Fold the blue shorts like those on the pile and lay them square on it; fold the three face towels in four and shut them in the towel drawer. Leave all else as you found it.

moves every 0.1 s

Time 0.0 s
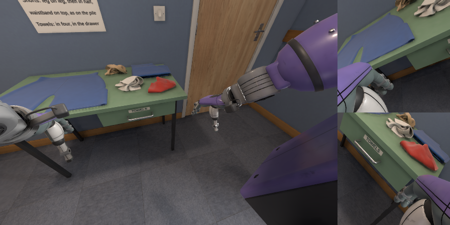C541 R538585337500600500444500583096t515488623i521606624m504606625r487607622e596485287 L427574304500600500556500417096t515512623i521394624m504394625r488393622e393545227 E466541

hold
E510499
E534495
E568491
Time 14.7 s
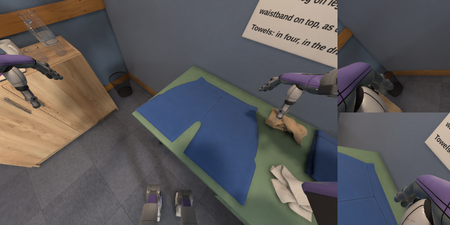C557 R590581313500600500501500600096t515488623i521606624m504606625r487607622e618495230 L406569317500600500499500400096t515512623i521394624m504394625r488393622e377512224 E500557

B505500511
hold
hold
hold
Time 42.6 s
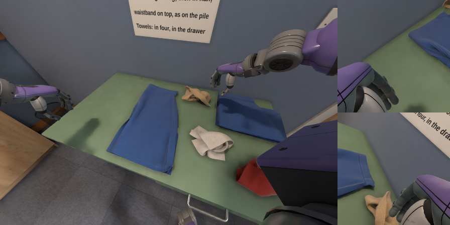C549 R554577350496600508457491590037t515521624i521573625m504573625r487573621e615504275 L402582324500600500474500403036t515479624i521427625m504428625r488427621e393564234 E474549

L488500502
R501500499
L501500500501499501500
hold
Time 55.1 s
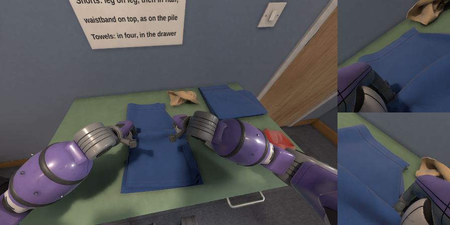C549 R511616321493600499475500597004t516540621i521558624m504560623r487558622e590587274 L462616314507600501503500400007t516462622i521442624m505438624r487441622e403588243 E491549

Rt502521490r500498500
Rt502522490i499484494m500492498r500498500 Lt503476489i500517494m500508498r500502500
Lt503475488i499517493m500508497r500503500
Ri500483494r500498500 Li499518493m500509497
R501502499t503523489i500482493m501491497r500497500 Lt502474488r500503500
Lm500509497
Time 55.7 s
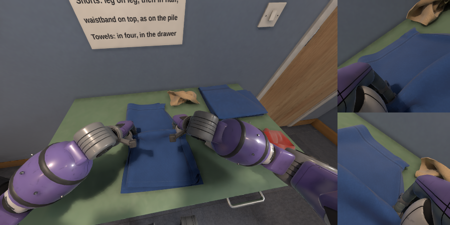C549 R511616321493600499475500597003t516540621i520558625m504558624r487555622e590587274 L462616314507600501503501400006t516462622i522442625m504440625r487443622e402588243 E491549

Rt502524489i499482493 Li498518493
Rm500491497 Lt502473487i498519492m500509496r501503499
Ri501481493r500498499
Rt503525488 Lm501509496
R500503500t503526488i500480492m501490496r500497499
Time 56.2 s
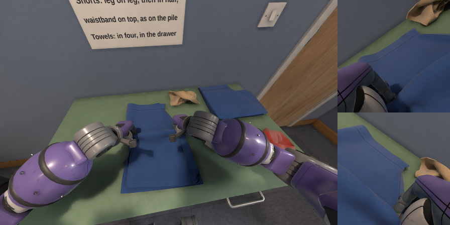C549 R511616321493600499475499597003t517539622i521557625m504557625r487554622e590587274 L462616314507600501503501400005t516462622i521442625m504440625r487444622e402588243 E491549

hold
Rt502527487
R500502499t501529487i492484493m500489496 L499502499
R500499499t501529486m500489495r501498500 L499499499e497497502
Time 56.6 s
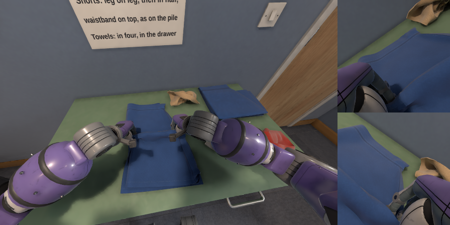C549 R511616321493600499476500597002t518538623i528554625m505557625r487552622e590587274 L462616314507600501503501400005t516462622i521442625m505440625r487444622e402588243 E491549

R500495499 L499494500e497496504
R501489500t503529486i495480492m500488495r500497500 L499489500m500509496e499496505
R501485500i496480491 L500484500e500496507
R500484500 L500483500i499520492
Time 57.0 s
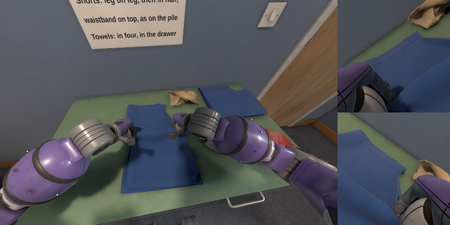C549 R511612321493600498476500597002t516539623i523556626m504555625r487550622e589586276 L462612314507600500503500400005t516462622i521442625m505441624r488444622e402586245 E491549

R500483500t503531485i497479491m501489495r500498500 L499483500t503472487
R500483500i493481492 L500484500
R500483500m501488494 L500483500m500509497r500503500
R501483501i498478490 L500483500i498520491
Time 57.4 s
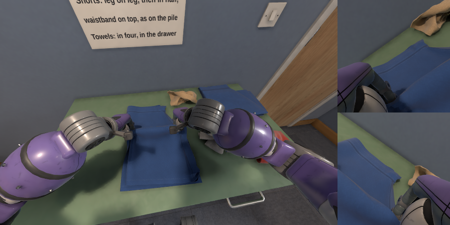C549 R511604321493600498476500597002t515539624i520556626m504555625r487549622e588584279 L462604314507600500503500400005t517462623i522442625m504442625r488444622e402584249 E491549

R501483500 L500483500t502471486r500504499
R500483500r500499499 L499483500i496520491m500510496
R500484500t504532484m502489495e498493510 L500485500i493519492
R500487500 L500487500t500469485r500503499
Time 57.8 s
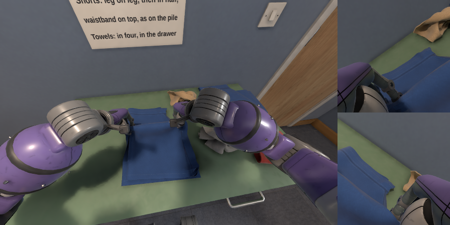C549 R511597321493600498476500597002t515538624i521556626m503555625r487549622e587582283 L462597314507600500504500400004t520463624i529445625m504442625r487446622e402583253 E491549

R500492500 L500491500
R500496500 Lt500468485r500503500
L500499500i492519492
Lm501510496
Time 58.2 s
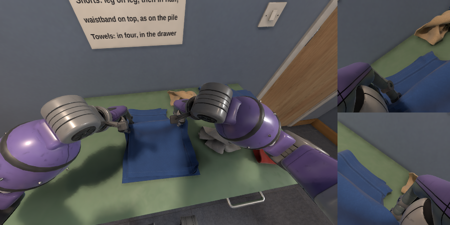C549 R511595321493600498476500597002t516538624i521556626m505554626r487548622e586581284 L462595314507600500504500400004t519463624i528444626m504443625r487447623e403582254 E491549

Lt500467484m501510495r501503499
Li491519492m501511495
hold
Li492520491
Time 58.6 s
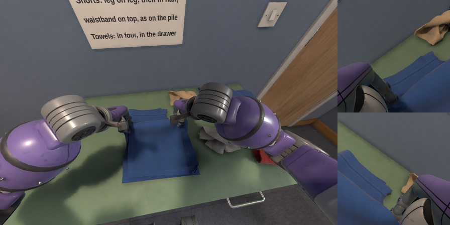C549 R511595321493600498476500597002t516538624i521556626m505554626r487548622e586581284 L462595314507600500504500400004t518462624i521443627m504444625r487448622e403582254 E491549

R500500500 Li497523489r500503499
Li498524489
R500496500 L500496500
R500491500 L500491500
R500485500 L500485500
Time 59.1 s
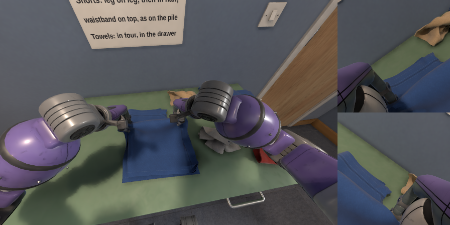C549 R511593321493600498476500597002t516538624i521556626m505554626r487548622e585581285 L462593314507600500504500400004t518462624i522443626m504444625r487449622e403581255 E491549

R500479500 L500479500
R500476501e496486514 L500475501e498485516
R500475501e500479516 L500474501e494478517
R500475501e501475517 L499475501e493475516
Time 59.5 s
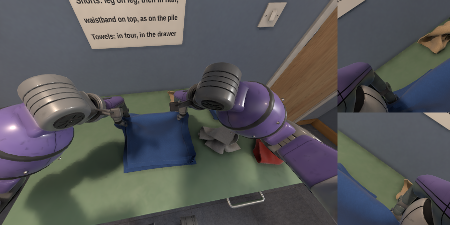C549 R511583321493600499476500597002t516538624i521556626m505554626r487548622e584575291 L462583314507600500504500400004t518462624i522443626m504444625r487449622e402576261 E491549

R500475501e501474517 L499475501e493475515
R500474501e502474515 L500475501e492474515
R500475501e502474513 L500475501e494474513
R500475502e502473512 L500475502e494474511
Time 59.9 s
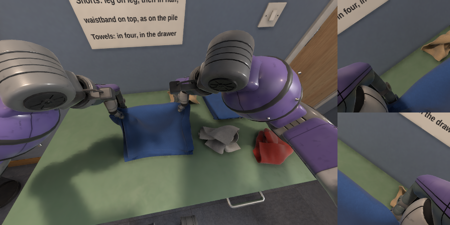C549 R511572321493600499476500597002t516538624i521556626m505554626r487548622e584564297 L462572314507600500504500400004t518462624i522443626m504444625r487449622e400564268 E491549

R500475504501500500500e503472510 L499475504501500500500e494473510
R499476506502500501500e504473509 L499476506502500500500e494474507
R499477509503500501500e504475506 L499477508503500500500e495475506
R499477511504500501500e504475505 L498477511504500500500e494475504
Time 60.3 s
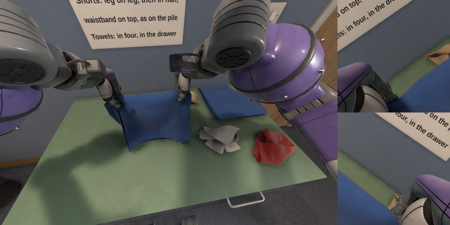C549 R510562324492600501476497597002t516538624i521556626m505555626r487548622e586552301 L462562317507600503504503400004t518462624i522443626m504444625r487449622e397553271 E491549

R498480513504500501500e505476503 L498479513504500500500e495477503
R497481516504500501500e503481502 L497481516505500500500e497482502
R498483518504500501500 L497483518505500500500e499489502
R497486519504500501500 L497487519504500500500
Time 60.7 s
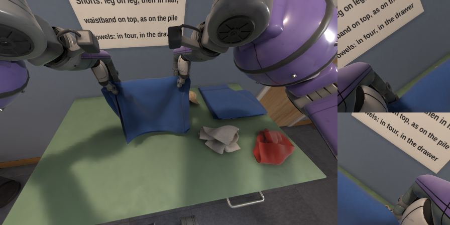C549 R509554331491599507476491597002t516538624i521556626m505555626r487548621e586544303 L461554324506599510504509401004t518462624i523443627m504444625r487449622e396545273 E491549

R497488521504500501500 L497488521504500500500
R497490522504500501500 L496490522504500500500
R497492523504500501500 L496492523504500500500
R497495520503500501500 L497495520504500500500
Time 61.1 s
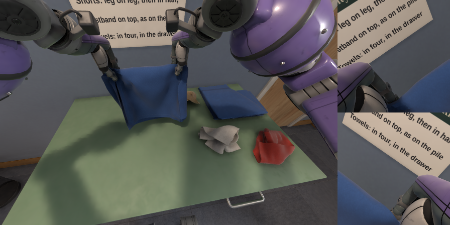C549 R508549341490599512476486596002t516538624i521556626m505555626r487548621e584542304 L459550334507599515504514401004t518462624i523443627m504444625r487449622e398544275 E491549

R498497515503500501500 L498497515
R499499509 L498498509
hold
hold
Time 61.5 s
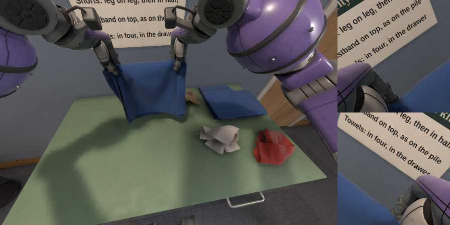C549 R507549346489598515476483596002t516539624i521556626m505555626r487548621e584543304 L459549339507598517503516401004t518462624i523443627m504444625r487449622e399544275 E491549

L500500500501500501500
hold
hold
R500499500
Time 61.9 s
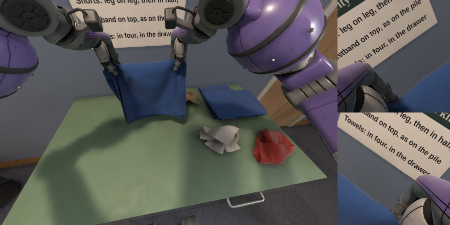C549 R507549346489598515476483596002t516539624i521556626m505555626r487548621e584543304 L459549339506598517503517402004t518462624i523443627m504444625r487449622e399544275 E491549

hold
hold
hold
hold
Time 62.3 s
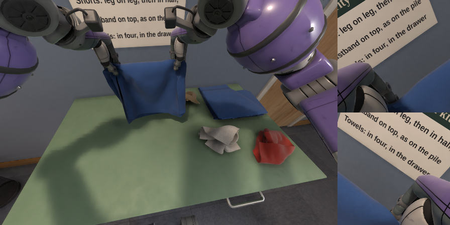C549 R507549346489598515476483596002t516539624i521556626m505555626r487548621e584543304 L459549339506598517503517402004t518462624i523443627m504444625r487449622e399544275 E491549

hold
hold
hold
hold
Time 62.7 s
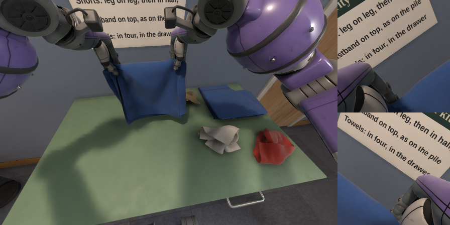C549 R507549346489598515476483596002t516539624i521556626m505555626r487548621e584543304 L459549339506598517503517402004t518462624i523443627m504444625r487449622e399544275 E491549

hold
hold
hold
hold
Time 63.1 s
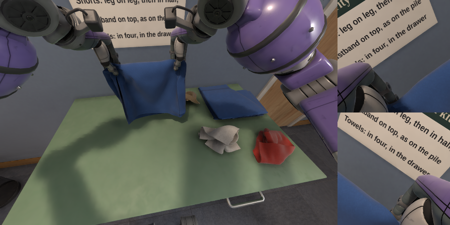C549 R507549346489598515476483596002t516539624i521556626m505555626r487548621e584543304 L459549339506598517503517402004t518462624i523443627m504444625r487449622e399544275 E491549

hold
hold
hold
hold
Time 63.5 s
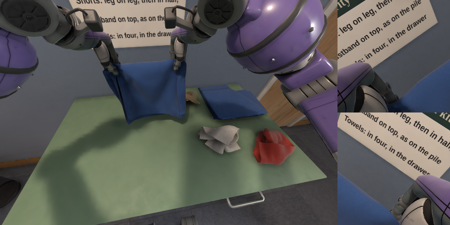C549 R507549346489598515476483596002t516539624i521556626m505555626r487548621e584543304 L459549339506598517503517402004t518462624i523443627m504444625r487449622e399544275 E491549

hold
hold
hold
hold
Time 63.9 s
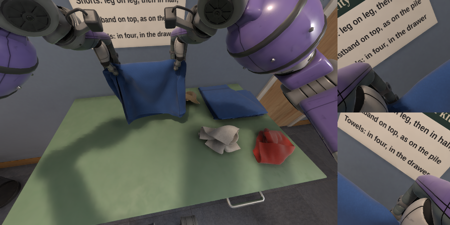C549 R507549346489598515476483596002t516539624i521556626m505555626r487548621e584543304 L459549339506598517503517402004t518462624i523443627m504444625r487449622e399544275 E491549

hold
B500498500
B500495500
B500493500
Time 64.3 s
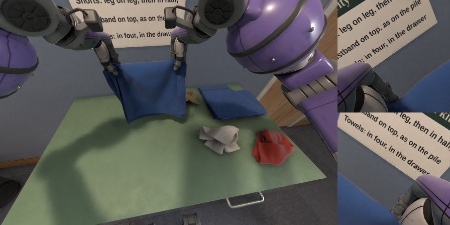C549 R507549346489598515476483596002t516539624i521556626m505555626r487548621e584543304 L459549339506598517503517402004t518462624i523443627m504444625r487449622e399544276 E491549

B500490500
B500487500
B500484500
B500481500
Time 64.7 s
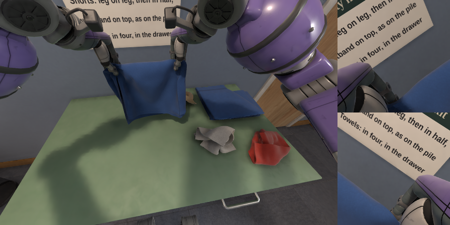C549 R507549346489598515476483596002t516539624i521556626m505555626r487548621e584543304 L459549339506598517503517402004t518462624i523443627m504444625r487449622e399544275 E491549

B500478500
B500477500
B500475500
B500472500
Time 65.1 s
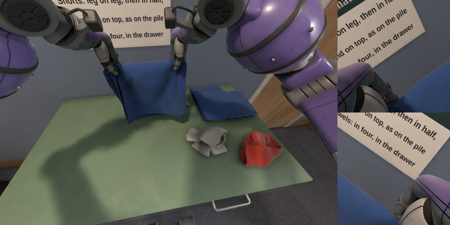C549 R507549346489598515476483596002t516539624i521556626m505555626r487548621e584543304 L459549339506598517503517402004t518462624i523443627m504444625r487449622e399544275 E491549

B500470500
B500469500
B500467500
B500465499
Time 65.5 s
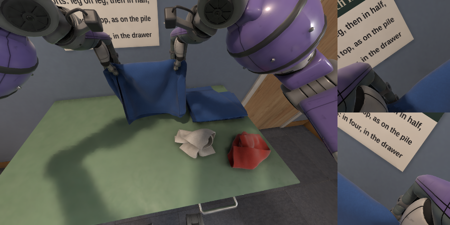C549 R507549346489598515476483596002t516539624i521556626m505555626r487548621e584543304 L459549339506598517503517402004t518462624i523443627m504444625r487449622e399544275 E491549

B500463499
B500463500
B500463500
B500462500
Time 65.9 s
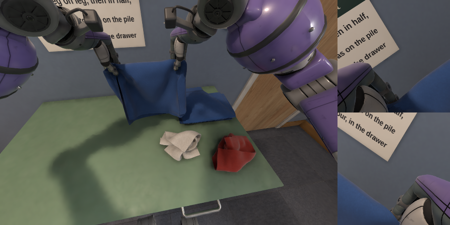C549 R507549346489598515476483596002t516539624i521556626m505555626r487548621e584543304 L459549339506598517503517402004t518462624i523443627m504444625r487449622e399544275 E491549

B500460500
B501460500
B501461500
B500461500
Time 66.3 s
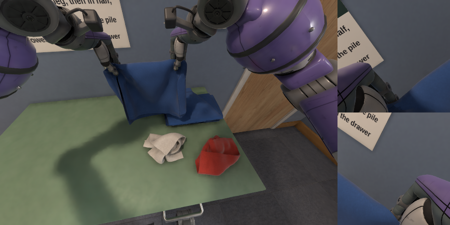C549 R507549346489598515476483596002t516539624i521556626m505555626r487548621e583543304 L459549339506598517503517402004t518462624i523443627m504444625r487449622e398544275 E491549

B500461500
B500461500
B500462499
B500464499
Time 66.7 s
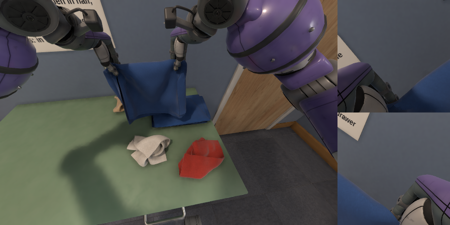C549 R507549346489598515476483596002t516539624i521556626m505555626r487548621e583543304 L459549339506598517503517402004t518462624i523443627m504444625r487449622e398544275 E491549

B500465500
B500466500
B500468500
B500470500
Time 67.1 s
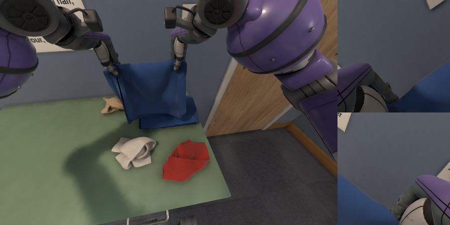C549 R507549346489598515476483596002t516539624i521556626m505555626r487548621e583543304 L459549339506598517503517402004t518462624i523443627m504444625r487449622e398544275 E491549

B500472500
B500473500
B500475500
B500479500
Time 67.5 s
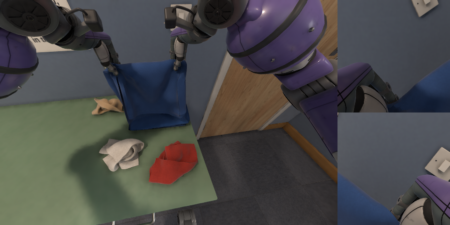C549 R507549346489598515476483596002t516539624i521556626m505555626r487548621e583543304 L459549339506598517503517402004t518462624i523443627m504444625r487449622e398544275 E491549

B500481500
B500484500
B500486500
B500489500
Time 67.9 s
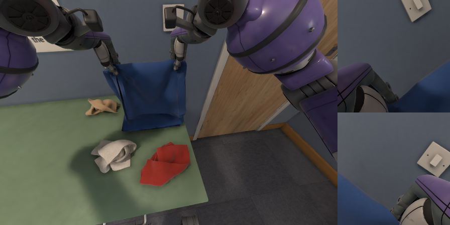C549 R507549346489598515476483596002t516539624i521556626m505555626r487548621e583543304 L459549339506598517503517402004t518462624i523443627m504444625r487449622e398544275 E491549

B500492500
B500495500
hold
hold
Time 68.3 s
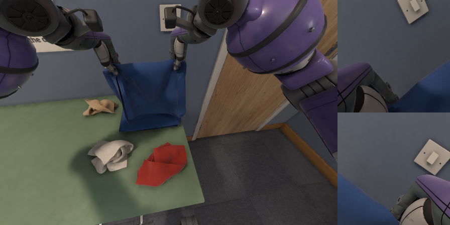C549 R507549346489598515476483596002t516539624i521556626m505555626r487548621e583543304 L459549339506598517503517402004t518462624i523443627m504444625r487449622e399544275 E491549

hold
hold
hold
hold
hold
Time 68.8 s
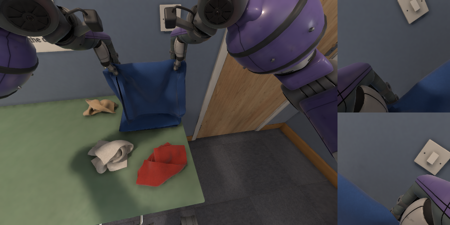C549 R507549346489598515476483596002t516539624i521556626m505555626r487548621e584543304 L459549339506598517503517402004t518462624i523443627m504444625r487449622e399544275 E491549

R498500504502500500500 L498500504502500500500
R497500509504500501500 L496500509504500500500
R495500515506500502500 L495500515506500500500
R493500520507500502500 L493500519508500500500
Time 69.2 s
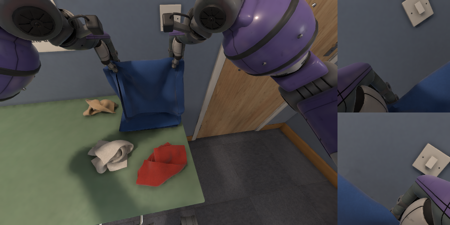C549 R505549351488597521476476594002t516539624i521556626m505555626r487548621e583544304 L457549344506597524503524403004t518462624i523443627m504444625r487449622e398545275 E491549

R493501521508500502500 L493501521508500500500
R493502521509500502500 L493502522509500500500
R495502521509500503500 L494502521509500500500
R495502521509500503500m500488494 L494502521509499501500
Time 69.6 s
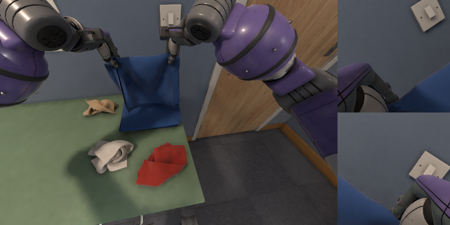C549 R503549361485593533477464590002t516539624i521556626m505555626r487548621e582547304 L454550354506593536503536407004t518462624i523443627m504444625r487449622e398548274 E491549

R496502522508500502500 L495502521509500501500
R496503522508500502500 L496503521509500500500
R497503522509500503500 L497503521510500500500
R497504522510500503500r501499500e500507498 L497503522510500500500e502507500
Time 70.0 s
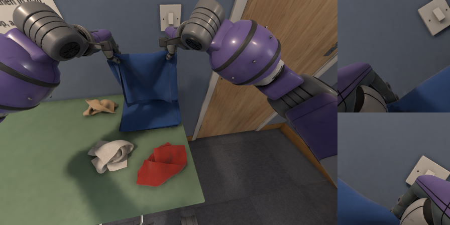C549 R501551371482588544478452585002t516539623i521556626m504555626r487548621e580550304 L452551364505588548503548412003t518462624i523442627m504444626r487449622e399552273 E491549

R497504521509500502500 L497504522509500500500t501468484e502506500
R497504521509500502500 L496504521509500500500
R496506521509500503500r500499500 L496505521509500500500
R497506520508500503500 L497505520509500501500
